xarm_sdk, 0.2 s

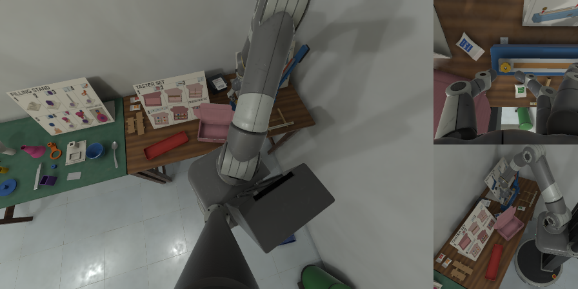R 460 -319 128, -1 1 -100, -31 -95 0, 36, tips 0 -30 176, 30 122 159, 0 28 178, -30 125 157. Camera -12 128 911, 31 -19 -93, -51 -86 0
arm.set_servo_cartesian([459.7, -318.8, 127.5, -179.7, 0.5, -17.8])
arm.set_gripper_position(199)
arm.move_thumb(0.0, -30.4, 175.8)
arm.move_index(30.3, 122.0, 159.4)
arm.move_middle(0.0, 28.5, 178.0)
arm.move_ring(-30.3, 124.6, 156.8)

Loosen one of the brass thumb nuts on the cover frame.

arm.set_servo_cartesian([460.7, -319.5, 119.4, -179.7, 0.0, -43.8])
arm.set_gripper_position(201)
arm.move_thumb(0.0, -30.6, 176.2)
arm.move_index(30.3, 125.4, 156.1)
arm.move_middle(0.0, 28.0, 178.4)
arm.move_ring(-30.3, 124.6, 156.7)
